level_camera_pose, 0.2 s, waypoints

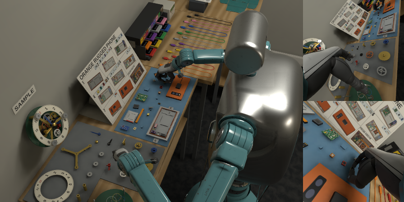R 58 1237 1285, -1 100 0, -93 -1 38, 1, tips 18 34 106, 19 57 108, 6 44 66. L -111 1103 668, 0 100 0, 50 0 -87, 96, tips 15 12 123, 21 -106 124, 4 -106 125. Base. Camera 1253, -1 73 68, 100 1 0
R515809571499600500407499538001t500500500i500500500m500500500 L472776417500600500550500413096t500500500i500500500m500500500 B500500500

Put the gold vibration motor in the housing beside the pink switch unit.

R513806565499600500407499538000t500503498i501496498
